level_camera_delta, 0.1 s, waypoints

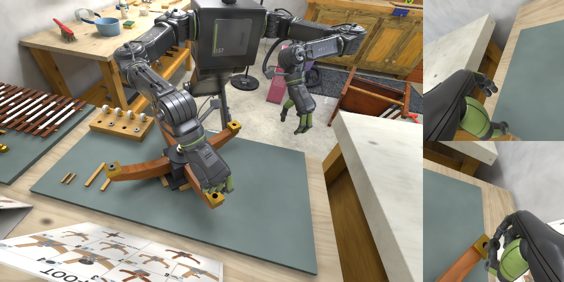R 35 447 273, 0 100 2, 73 1 -69, 6, tips 17 34 106, 17 66 108, 6 45 63, -10 43 56, -22 42 51. L 312 442 528, 0 100 0, -51 0 86, 56, tips 15 -12 125, 24 -82 125, 7 -83 125, -10 -40 66, -21 -39 59. Base. Camera 1385, 5 72 69, 100 -7 0

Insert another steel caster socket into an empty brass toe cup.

R508501490498500500494t503526479i508467475m500499501r500499500l501499500 L499500500500500500501t500500500i500499500m500500500r500499499l500500499 B500500500
